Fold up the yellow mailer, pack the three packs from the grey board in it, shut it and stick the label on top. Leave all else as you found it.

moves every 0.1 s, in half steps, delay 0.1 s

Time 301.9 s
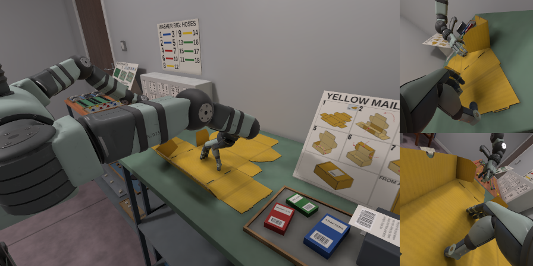C524 R501615433485599496441494580081t513489602i518589604m503590606r489590602e494541368 L453613483515598492416517551030t512490591i513431591m505463562r491466555e384527469

hold
Rt497509502
Rt497508501m500491502
hold
Rm500491502 L504502500
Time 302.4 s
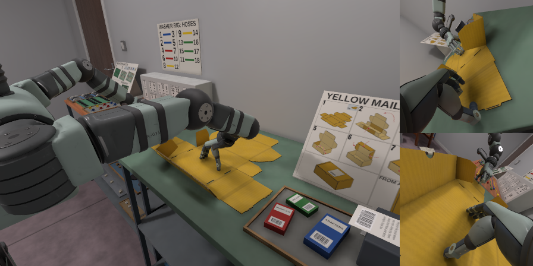C524 R501615433485599496441494580081t513489602i518589604m503590606r489590602e494541369 L453615483515598492416517551030t512490591i513431591m505463562r491466555e385528469

Rm500491502
L503502502
Rt496507501 L503500502
hold
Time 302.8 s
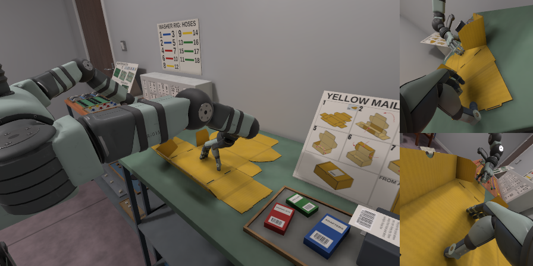C524 R501616433485599496441494580081t513489602i518589604m503590605r489590602e494541369 L453615483515599492416517551030t512490591i513431591m505463562r491466555e385529469

hold
Rt496507501
hold
hold
Rm500491503
hold
hold
hold
Rt495506501
Rm500490504
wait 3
